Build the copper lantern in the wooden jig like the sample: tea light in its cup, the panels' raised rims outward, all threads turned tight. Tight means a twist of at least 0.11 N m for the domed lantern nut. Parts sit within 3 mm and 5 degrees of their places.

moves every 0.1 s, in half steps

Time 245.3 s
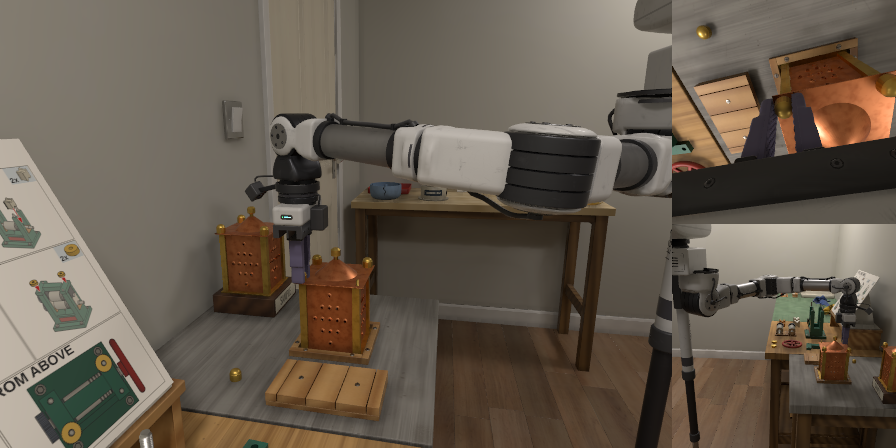C513 R480565424500600500525500597017e550514366

R500500500500550500500
hold
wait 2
R500500500500500500510
R500500500500500500507
hold
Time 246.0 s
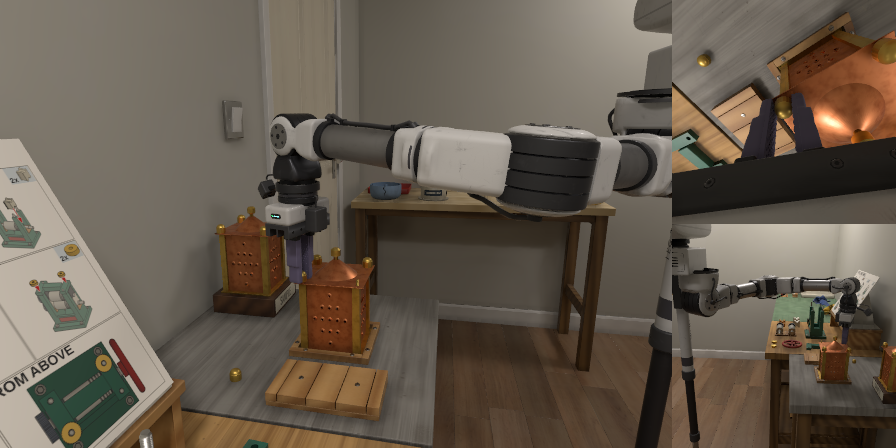C513 R480565424501600500554500584017e550514366

hold
hold
hold
R500500500500474500500
R500500500500430500500e500496500
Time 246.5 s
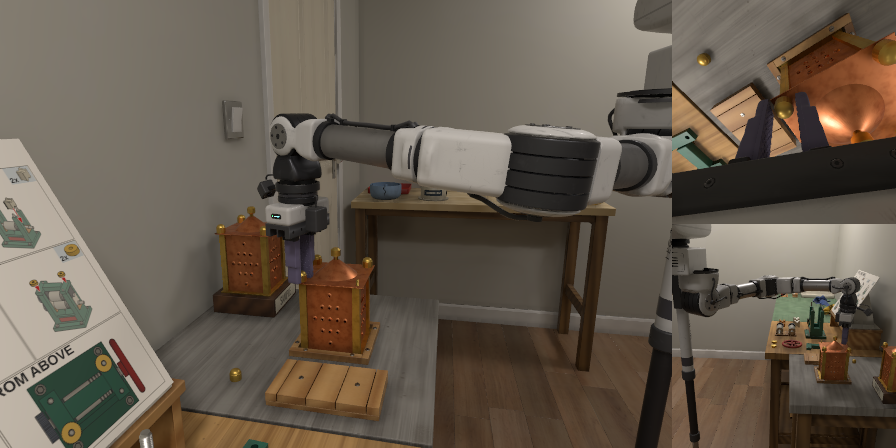C513 R480565424501600500549500587024e550514366

R500500500500396500500
R502500500500384500500e500494500
R502500500500382500500
R500498500500380500500e498490502
R500498500500380500500
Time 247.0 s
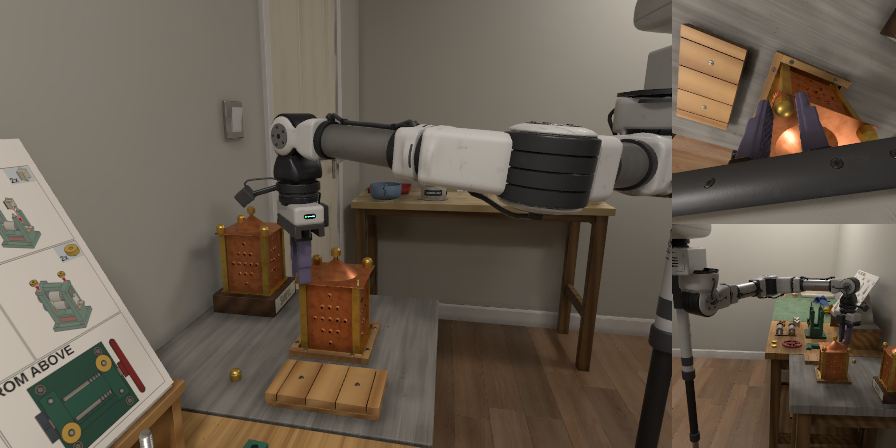C513 R480565424501600500455500589024e550513366

R500500500500380500500e498492502
R500500500500382500500
R498500500500382500500e502490500
R500500500500382500500
R500500500500380500500
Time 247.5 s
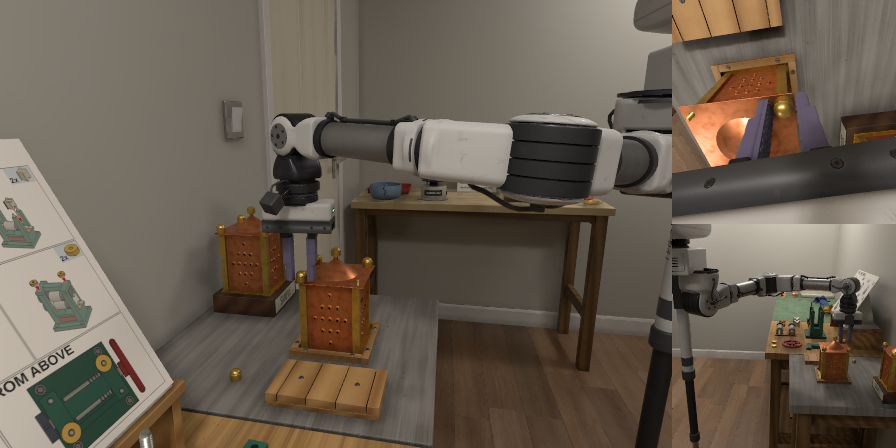C513 R480565424500600500400500505024e550511366

R500500500500380500500e498494502
R500500500500382500500
R500500500500382500500e502486500
R500500500500382500500
R500500500500380500500
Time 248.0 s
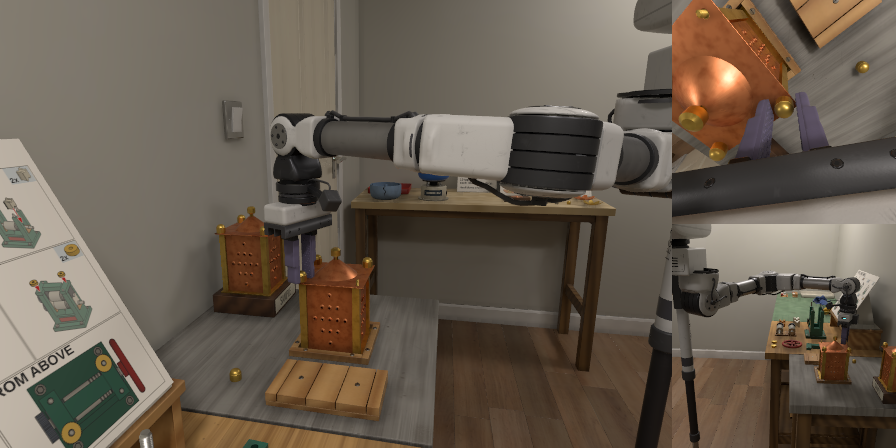C513 R480565423500600500446500416024e550509366

R500500502500380500500e502492500
R500500500500382500500
R500498500500382500500e502488500
R500500500502382500500
R500500500500382500500e502490500
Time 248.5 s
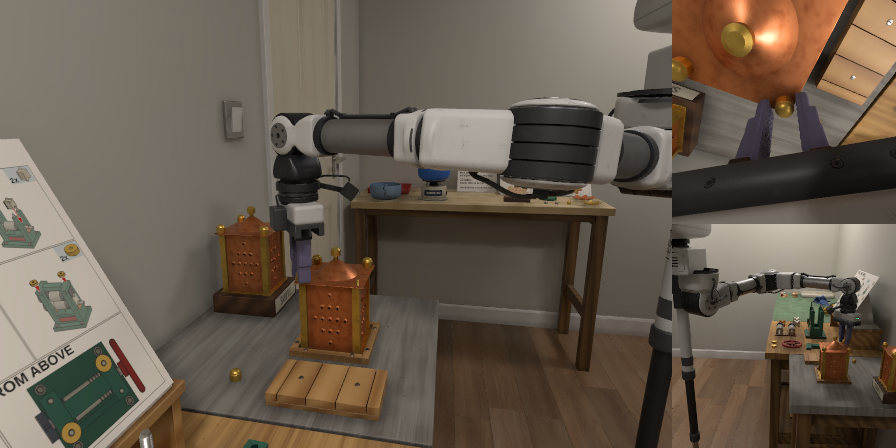C513 R480565424500600500546500411024e550507366

R500502500500380500500
R500500500500380500500e500488502
R500500500500382500500
R500500500500382500500e502482502
R500500500500382500500
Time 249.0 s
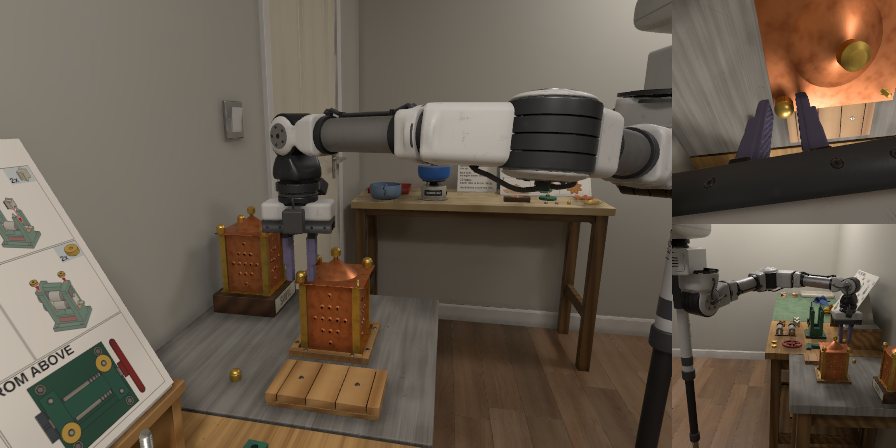C513 R480565424501600500599499485024e550505366

R500500500500380500500
R500500500500406500500e500490502
R500500500500450500500
hold
hold
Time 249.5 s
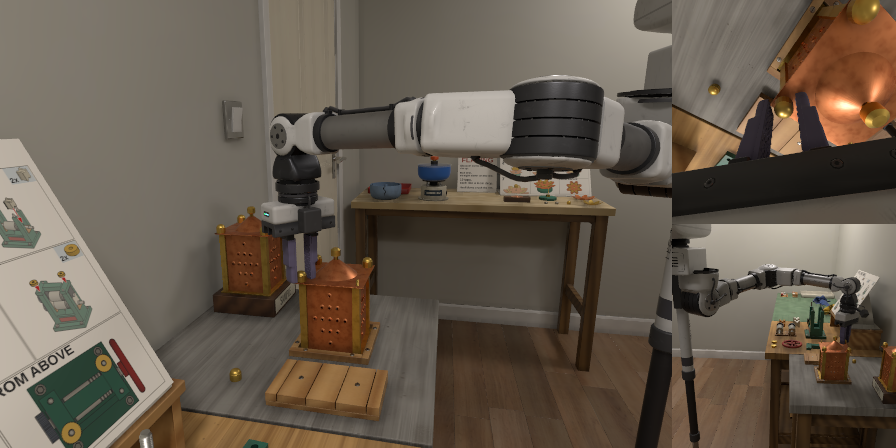C513 R480565424501600500583499556024e551503367

hold
R500500500500502500476
hold
hold
hold
hold
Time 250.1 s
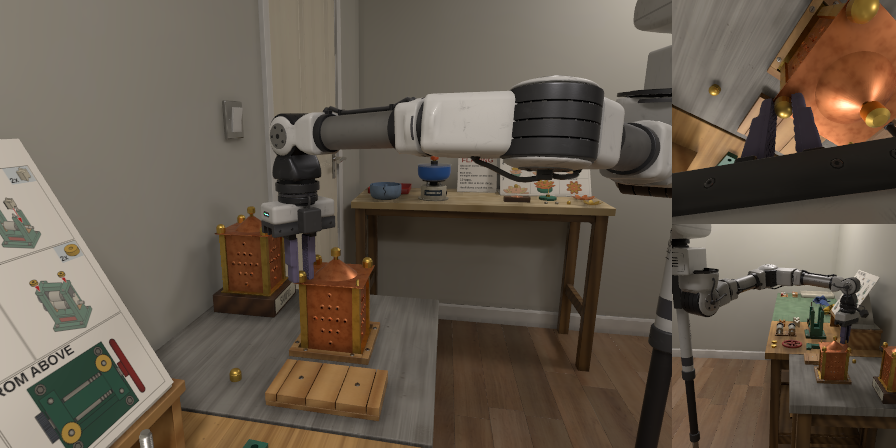C513 R480565423501600500583499555017e551503367

hold
R500500500500524500500
R500500500500568500500
R500500500500604500500e500510498
R500500500500618500500
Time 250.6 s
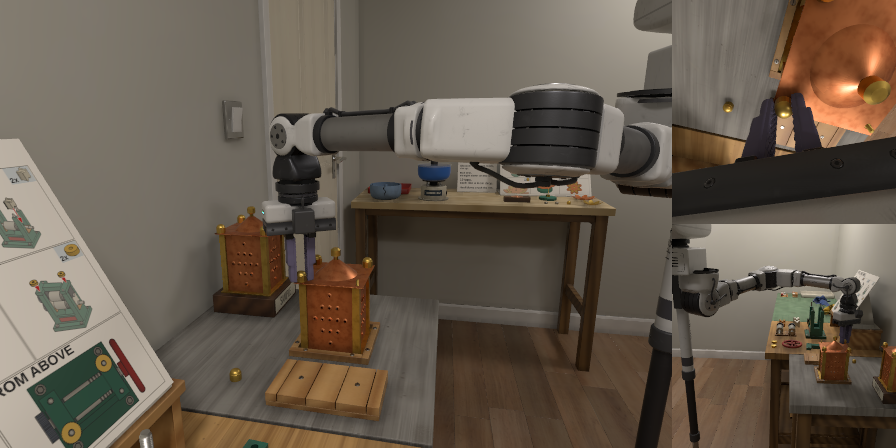C513 R480565423501600500598499518016e551504366

R500500500500620500500e500510498
R500500500500618500500
R500500500500618500500e498508500
R500500500500618500500
R500500500500620500500e498508500
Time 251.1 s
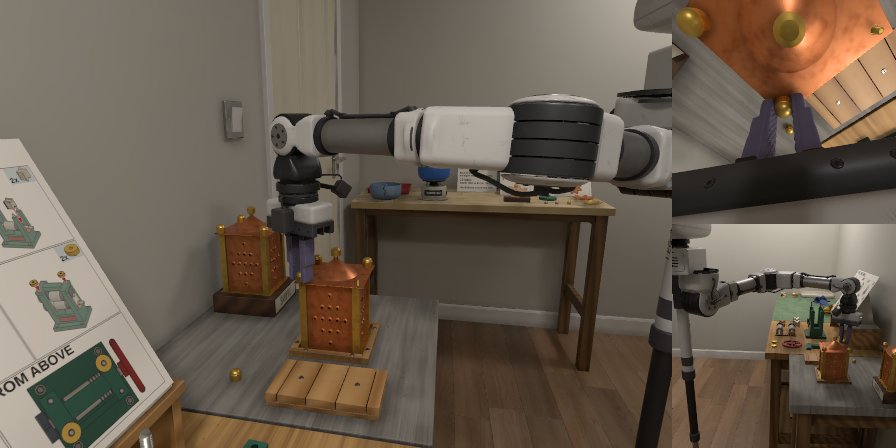C513 R480565423500600499565499424016e550507366

R500500500500620500500
R500500500500618500500e498508500
R500500500500618500500
R500500500500620500500e502504498
R500500500500620500500
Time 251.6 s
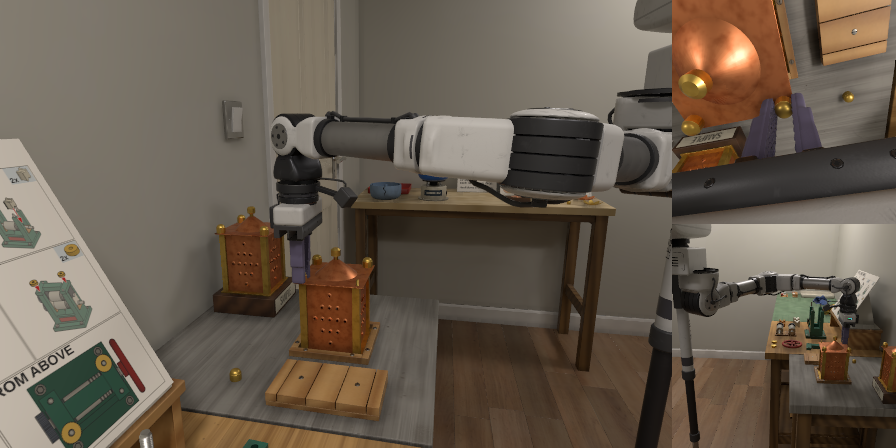C513 R480565423500600500466500406016e550510366

R500500500500618500500e500502500
R500500500500618500500
R500500500500620500500e500502500
R500500500500620500500
R500500500500618500500
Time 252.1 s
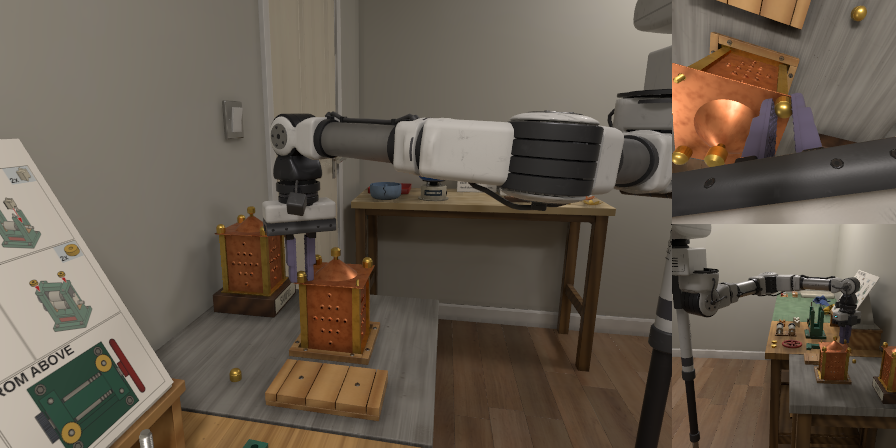C513 R480565423500600500404500473016e550511366

R500500500500618500500e496508502
R500500500500620500500
R500500500500620500500e500502500
R500500500500618500500
R500500500500618500500e500502500
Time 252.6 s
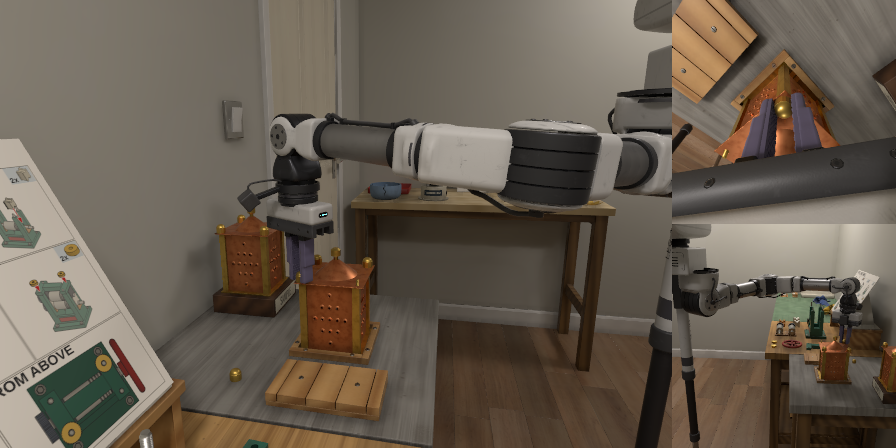C513 R480565423501600500429500570016e550513366

R500500500500618500500
R500500500500620500500e498498502
R500500500500620500500
R500500500500620500500e500502500
R500500500500594500500
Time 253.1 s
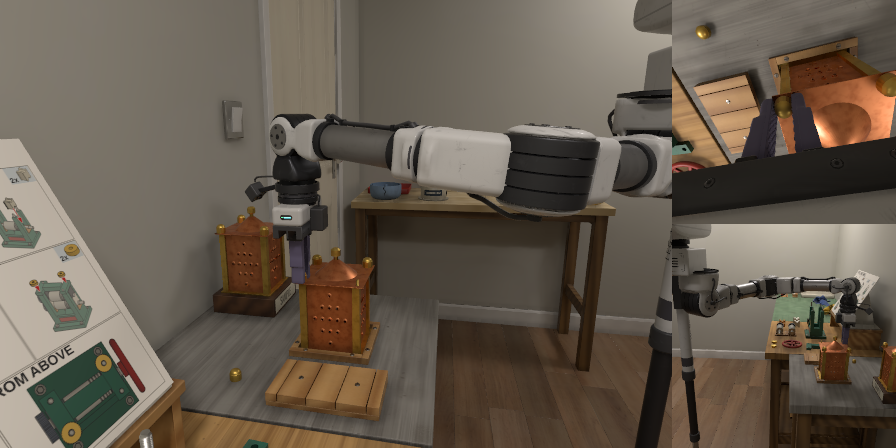C513 R480565424501600500525500597016e550514366

R500500500500548500500
R500500500500514500500
hold
hold
R500500500500500500510
R500500500500500500507
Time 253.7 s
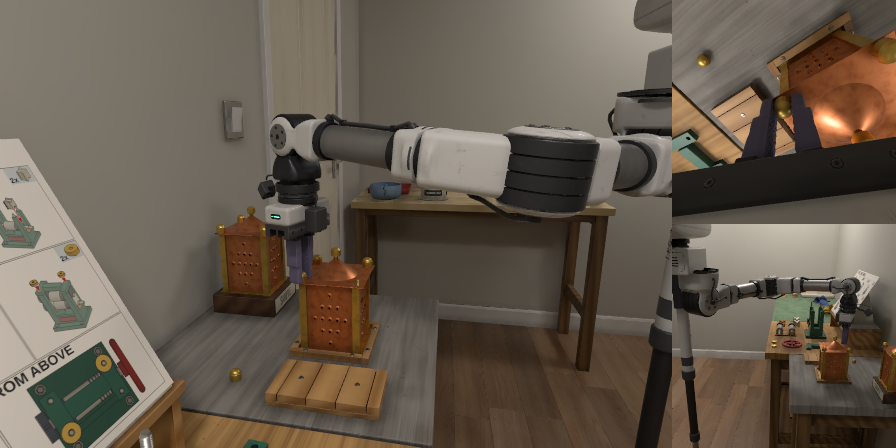C513 R480565424501600500555500584016e550514366

hold
hold
hold
hold
R500500500500476500500
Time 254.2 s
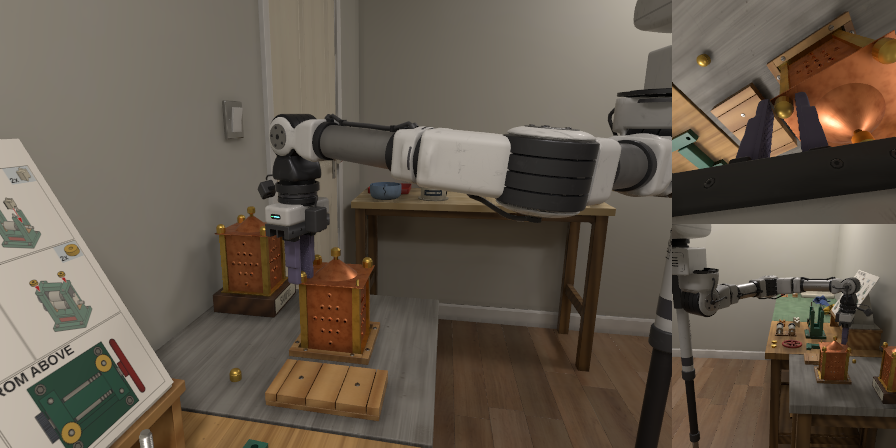C513 R480565424501600500554500584023e550514366

R500500500500434500500e500494500
R500500500500402500500
R500500500500390500500e504490498
R502502500500390500500
R500500500500390500500
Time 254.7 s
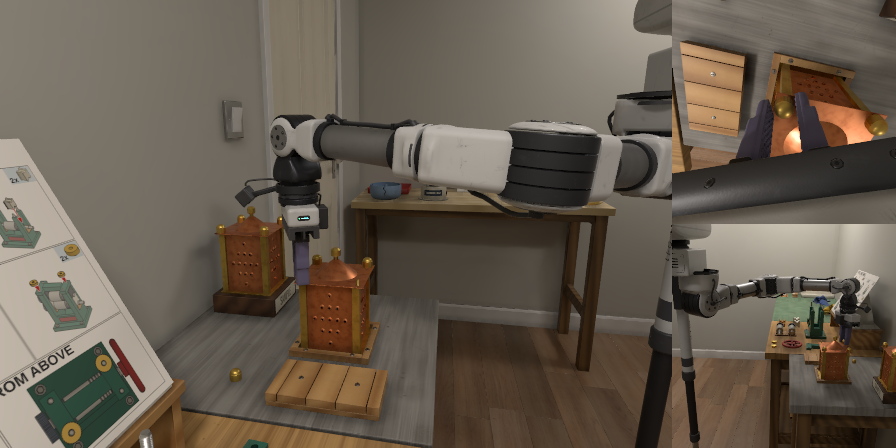C513 R480566423501600500480500598023e550513366

R500498500500390500500e500494500
R500500500500388500500
R500500500500388500500
R500500500500388500500e500496500
R500500500500390500500
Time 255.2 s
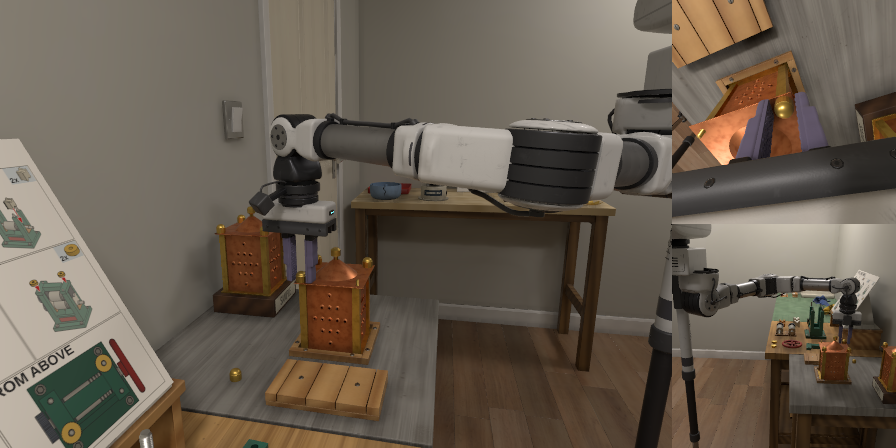C513 R480565423500600500404500528023e550512366

R500500500500390500500e498492502
R500502500500390500500
R500500500500388500500e498492502
R500500500500388500500
R500498500500388500500e502490500
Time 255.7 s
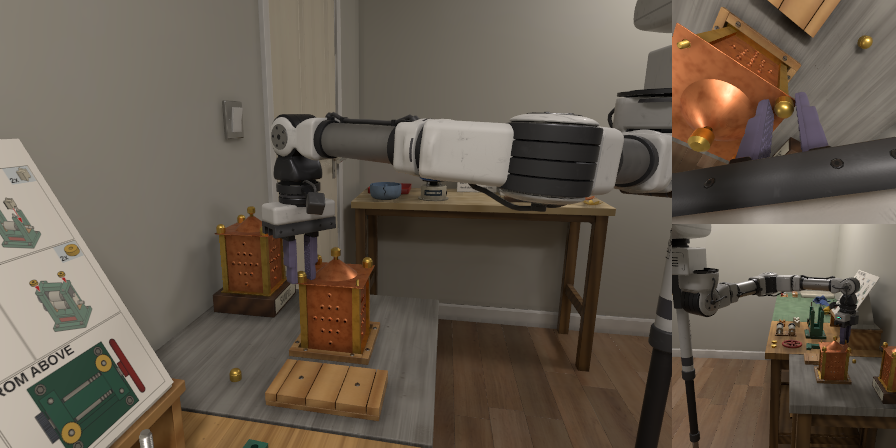C513 R480566424500600500423500436023e550511366

R500500500500390500500
R500500500500390500500e502490500
R500500500502412500500
R500500500500454500500
R500500500
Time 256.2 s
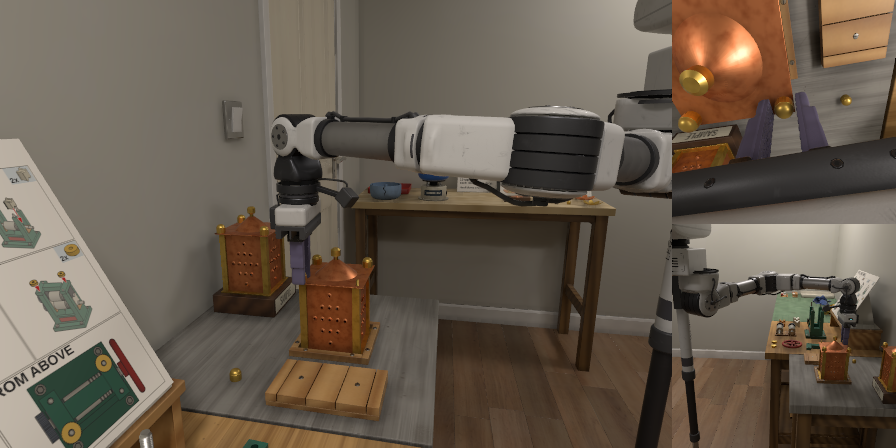C513 R480565423500600500482500402023e550509366

hold
hold
R500500500502500500477
hold
hold
hold
